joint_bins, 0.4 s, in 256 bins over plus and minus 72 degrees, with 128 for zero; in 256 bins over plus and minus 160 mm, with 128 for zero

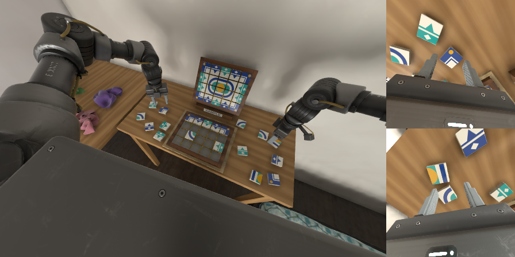R joints 91 32 -111 93 -69 0 87, 540 -259 843, 0 0 -100, -90 44 0, 58. L joints 97 39 -126 81 -60 10 -18, 570 384 843, 0 0 -100, 48 -88 0, 58. Torso joints 724. Base. Camera 115 22 1414, 51 18 -84, 33 -95 0

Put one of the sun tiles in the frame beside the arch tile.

125 131 126 121 132 128 121 135 120 134 133 111 127 130 90 135 132 128 128 128
